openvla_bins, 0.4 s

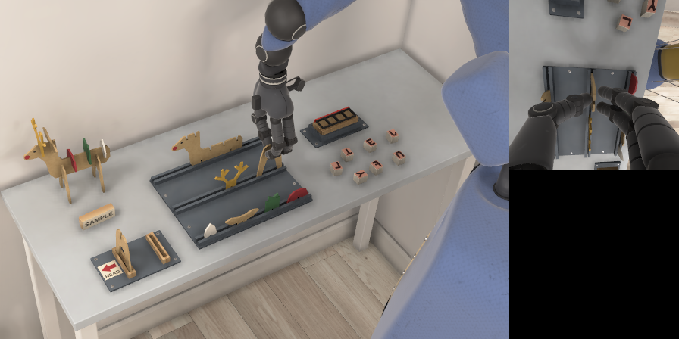R 39 -55 1944, -1 76 65, 53 55 -64, 8, tips 0 -15 174, 15 16 176, -15 16 176. Camera 1416, 5 -71 -70

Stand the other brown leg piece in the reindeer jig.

127 135 134 128 128 128 18 128 128 128 128 127 128 128 127 128
